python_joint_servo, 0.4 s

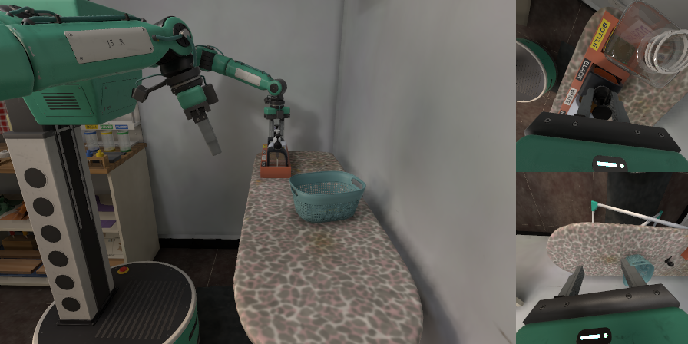R joints 65 73 -64 136 72 -83 47, 461 -297 1005, 33 8 -94, -25 97 0, 71. L joints 83 61 -102 83 89 -71 -49, 613 477 844, 0 0 -100, 95 32 0, 32. Torso joints 647. Base. Camera 579 -910 1170, -4 94 -35, 100 4 -1
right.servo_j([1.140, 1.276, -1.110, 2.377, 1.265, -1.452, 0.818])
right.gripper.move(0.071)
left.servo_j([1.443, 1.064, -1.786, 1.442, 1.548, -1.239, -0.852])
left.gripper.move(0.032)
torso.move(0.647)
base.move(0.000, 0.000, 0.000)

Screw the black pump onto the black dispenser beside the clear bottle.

right.servo_j([1.142, 1.276, -1.108, 2.377, 1.268, -1.455, 0.819])
left.servo_j([1.438, 1.067, -1.776, 1.440, 1.554, -1.241, -1.768])
left.gripper.move(0.022)
torso.move(0.645)
